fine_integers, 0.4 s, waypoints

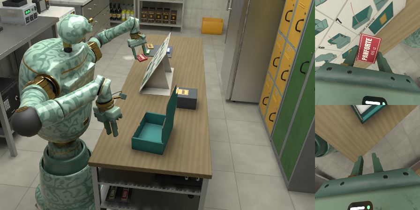R 417 -255 145, 17 0 -99, 92 -35 16, 26. L 287 540 160, 25 0 -97, -74 -65 -19, 55. Base. Camera 807 -1127 858, -20 83 -52, 97 25 4
41691,-25522,14462,24966,17331,2097,2629,28676,53984,16045,-27375,12677,-3406,5478,0,0,0

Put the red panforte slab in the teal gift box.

41743,-25493,14442,24962,17327,2082,2629,28708,53995,16007,-27387,12671,-3503,5207,382,-4875,-135
